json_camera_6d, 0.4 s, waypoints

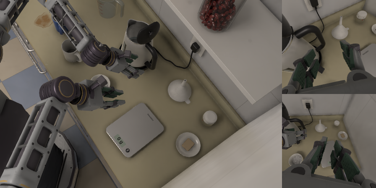R -85 16 978, 61 9 79, 20 94 -27, 22. L -26 -117 1238, 63 13 77, 33 85 -41, 67. Camera 1299, 8 -36 -93
{"right": {"position": [-0.085, 0.016, 0.978], "rotation": [0.767, -0.321, -0.555, 0.200, 0.942, -0.269], "gripper": 0.022}, "left": {"position": [-0.026, -0.117, 1.238], "rotation": [0.707, -0.509, -0.491, 0.329, 0.852, -0.408], "gripper": 0.067}}

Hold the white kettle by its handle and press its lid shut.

{"right": {"position": [-0.067, 0.012, 0.990], "rotation": [0.659, -0.452, -0.601, 0.357, 0.891, -0.279], "gripper": 0.009}, "left": {"position": [-0.008, -0.108, 1.259], "rotation": [0.514, -0.576, -0.636, 0.489, 0.806, -0.335], "gripper": 0.061}}
